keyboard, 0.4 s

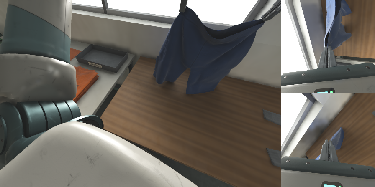R 493 152 480, 6 91 40, 21 38 -90, 2. L 183 147 567, 16 90 40, -34 43 -84, 3. Base. Head 32 54. Camera 1430, 0 81 59, 100 0 0

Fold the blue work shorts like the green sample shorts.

R> d11 r25 s7 i2 e11 j5 x2 L> d4 r25 w11 i1 x2
